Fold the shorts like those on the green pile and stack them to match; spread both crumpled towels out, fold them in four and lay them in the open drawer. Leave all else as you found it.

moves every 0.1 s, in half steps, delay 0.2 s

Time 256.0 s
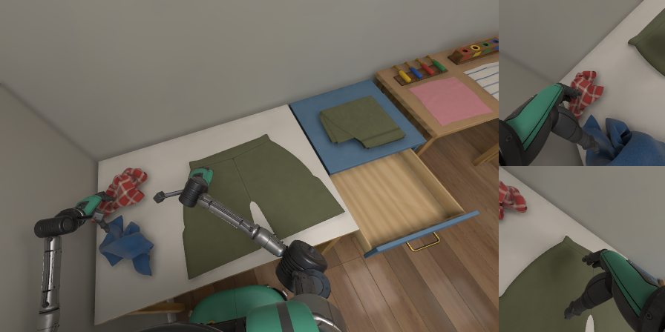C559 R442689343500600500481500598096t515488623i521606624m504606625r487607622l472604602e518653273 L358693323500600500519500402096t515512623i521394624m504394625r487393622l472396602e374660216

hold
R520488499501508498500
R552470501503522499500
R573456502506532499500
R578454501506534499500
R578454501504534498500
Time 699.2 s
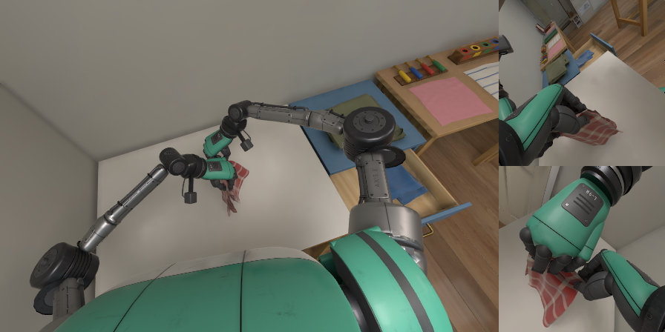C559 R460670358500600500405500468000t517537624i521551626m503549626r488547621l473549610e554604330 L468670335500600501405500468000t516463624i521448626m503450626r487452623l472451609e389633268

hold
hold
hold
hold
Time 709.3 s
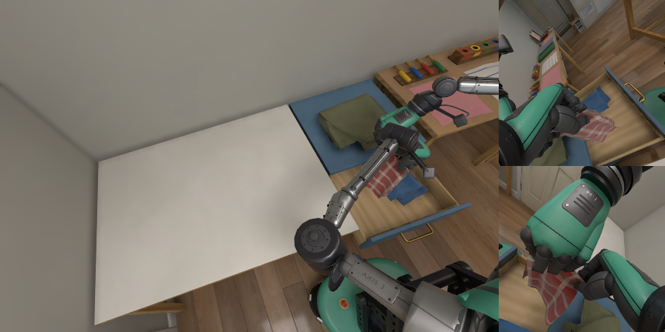C559 R598670370500600499406500467000t517537624i521552626m503549626r488547621l473549610e693604344 L606671347500600500405500467000t516463624i521448626m503450626r487452623l472451609e528633280

R482502481 L480502480
R482502481 L483502479
R482502481502500501500 L480504480
R483502482 L482502481
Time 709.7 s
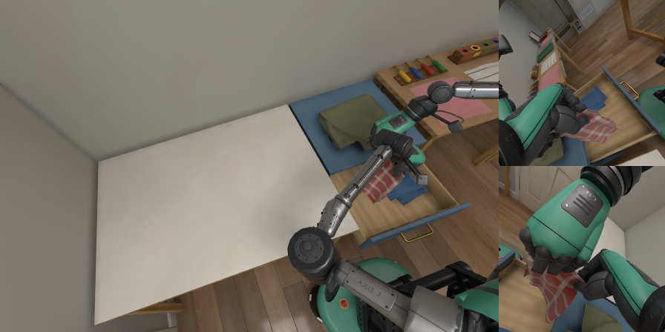C559 R594670366500600499405500468000t517537624i521552626m503549626r488547621l473549610e691604344 L602671343500600500405500468000t516463624i521448626m503450626r487452623l472451609e524633275

R490502489 L489500488
hold
hold
hold
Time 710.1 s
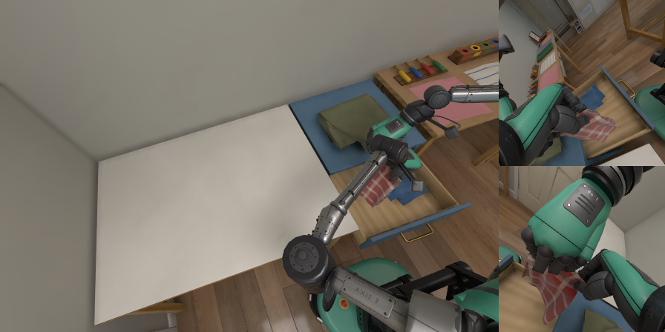C559 R591671363500600500405500468000t517537624i521552626m503549626r488547621l473549610e689604345 L599672340500600500405500468000t516463624i521448626m503450626r487452623l472451609e521633271

hold
R498504499e503516499 L498506499
R498516499e504552501 L498518499e504530498
R500532500e507584500 L499532497e507554497
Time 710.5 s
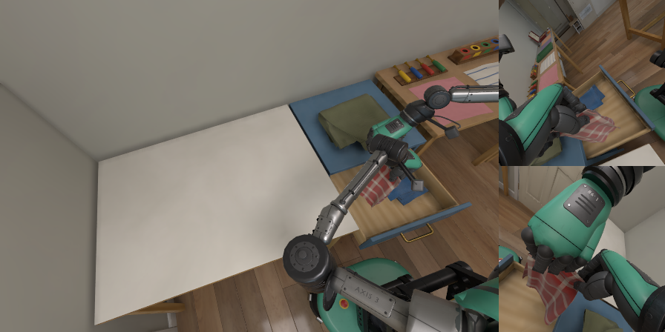C559 R591671363500600500405500468000t517537624i521552626m503549626r488547621l473549610e689604345 L599672340500600500405500468000t516463624i521448626m503450626r487452623l472451609e521633271

R499546502e506598499 L500544500e507566500
R499552502e502600497 L500552500498500499500e506568499
R499550502e501588498 L500550500e504562501
R500546500e501578498 L500544500e503556502
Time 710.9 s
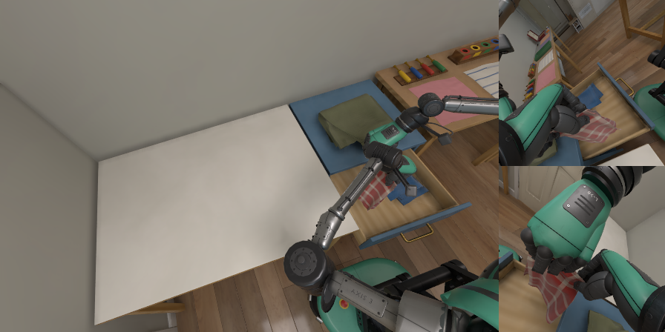C559 R591679363500600500405500468000t517537624i521552626m503549626r488547621l473549610e690619344 L599680340500600500405500468000t516463624i521448626m503450626r487452623l472451609e522642271

R500538500498500499500e500568500 L501538498e501552503
R500536500e499564502 L501538498e501552503
R500538500e501564503 L500540500e499552504
R500544500e502568501 L500542500e499554504
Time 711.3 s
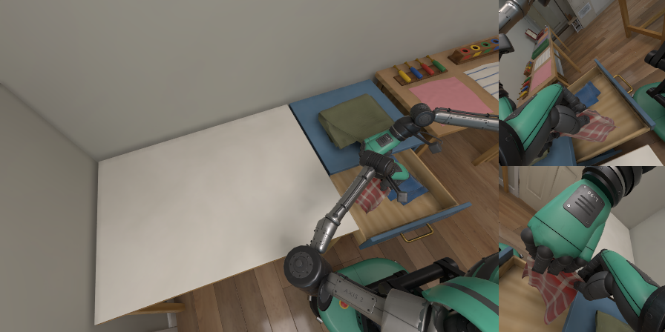C559 R591689363500600499405500468000t517537624i521552626m503549626r488547621l473549610e691637344 L599690340501600499405500468000t516463624i521448626m503450626r487452623l472451609e523655271

R500542500e500570500 L500542500e499554504
R498540499e499568502 L501540498e499552504
R498538499e499568502 L501540498e499554504
R500538500e499570502 L500538500e499556504
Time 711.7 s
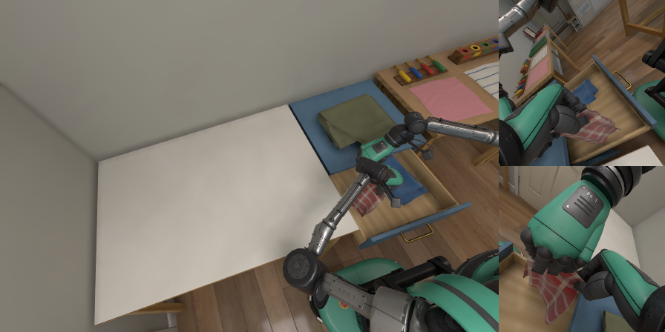C559 R591699363500600499405500468000t517537624i521552626m503549626r488547621l473549610e691652344 L599700340501600499405500468000t516463624i521448626m503450626r487452623l472451609e523666272

R500530500e499568502 L500530500e498554506
R500516500502500501500e497558501 L498518499502500501500e498540506
Re495534497 L499504497e501520503
hold
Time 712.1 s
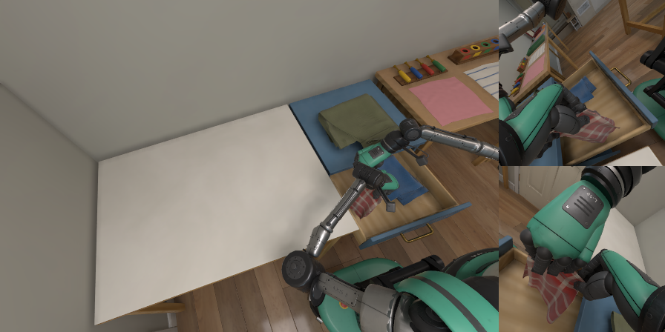C559 R591706363500600499405500468000t517537624i521552626m503549626r488547621l473549610e690666345 L599707340501600499405501468000t516463624i521448626m503450626r487452622l472451609e523678273

L501498498
R501502498
hold
hold
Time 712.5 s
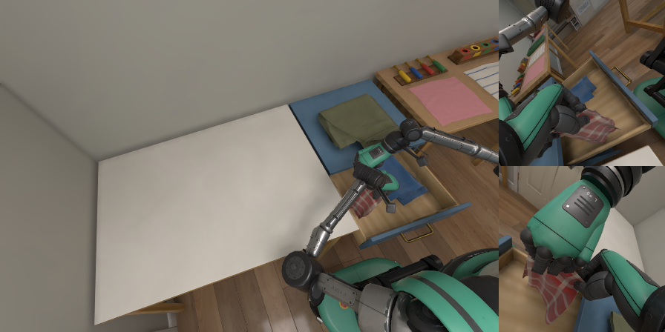C559 R591706363500600500405500468000t517537624i521552626m503549626r488547621l473549610e690671344 L599706340500600500405500468000t516463624i521448626m503450626r487452622l472451609e523681273

hold
hold
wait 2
R494508498 L495508497499500502500
R486514496 L489514495
